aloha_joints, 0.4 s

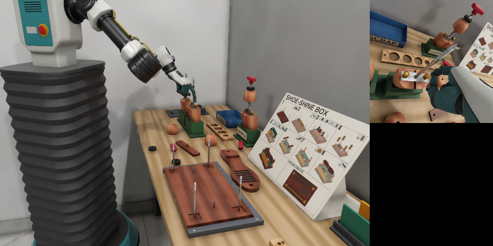R joints -27 50 127 13 -101 110, 263 -451 180, -1 9 -100, 8 -99 -9, 0, tips 33 78 95, 28 110 121, 5 41 63, -10 38 59, -22 37 54. Torso joints 453. Base. Camera -1014 -951 536, 88 33 -33, 35 -94 -1
[-0.477, 0.876, 2.215, 0.228, -1.758, 1.927, 0.00, 0.033, 0.078, 0.095, 0.028, 0.110, 0.121, 0.005, 0.041, 0.063, -0.010, 0.038, 0.059, -0.022, 0.037, 0.054, 0.453, 0.000, 0.000, 0.000]

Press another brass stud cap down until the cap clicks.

[-0.409, 0.752, 2.159, 0.133, -1.763, 1.806, 0.00, 0.033, 0.078, 0.095, 0.028, 0.110, 0.121, 0.005, 0.040, 0.064, -0.010, 0.037, 0.059, -0.022, 0.038, 0.055, 0.453, 0.000, 0.000, 0.001]
